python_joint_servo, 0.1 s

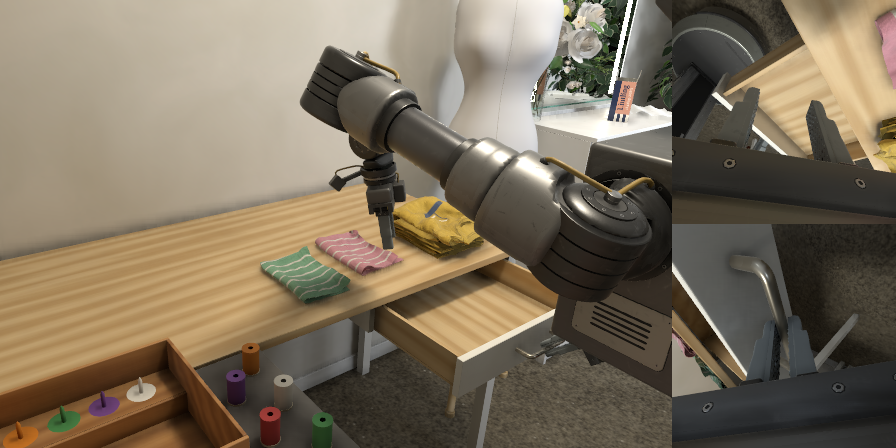R joints -12 27 -70 140 77 -49 -109, 300 -154 717, 70 20 -68, -70 -1 -72, 10. L joints 109 13 -112 84 -68 31 27, 549 95 933, -15 -15 -98, 70 -71 0, 47. Torso joints 664. Base. Camera -209 811 1392, 73 -56 -39, -60 -80 4
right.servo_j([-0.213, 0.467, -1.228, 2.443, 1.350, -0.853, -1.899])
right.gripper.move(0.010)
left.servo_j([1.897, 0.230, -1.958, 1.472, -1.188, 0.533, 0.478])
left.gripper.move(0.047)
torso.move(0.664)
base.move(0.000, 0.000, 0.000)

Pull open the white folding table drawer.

right.servo_j([-0.215, 0.465, -1.235, 2.443, 1.346, -0.861, -1.888])
right.gripper.move(0.000)
left.servo_j([1.898, 0.233, -1.957, 1.477, -1.187, 0.531, 0.480])
base.move(0.000, 0.000, -0.001)
